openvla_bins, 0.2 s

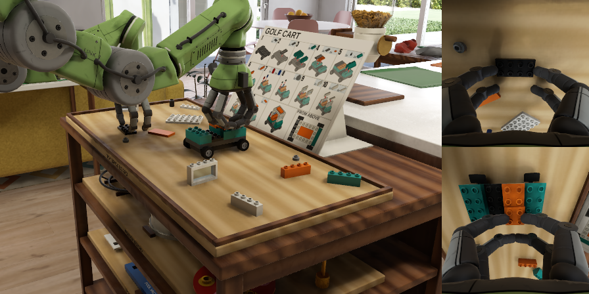R 22 -44 1099, -1 94 34, 83 -18 52, 16, tips 18 -16 131, 18 16 131, -18 6 130, -18 -6 130. L -230 -53 1268, -1 94 34, -49 -30 82, 54, tips 18 35 135, 18 -35 135, -18 -35 135, -18 36 135. Base. Camera 404, 1 -94 -34

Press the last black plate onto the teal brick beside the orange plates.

128 126 127 128 128 128 2 128 128 128 128 128 128 128 128 128 128 128 128 128 128 128 128 128 128 110 128 128 128 128 128 128 128 128 128 128 128 128 128 128 128
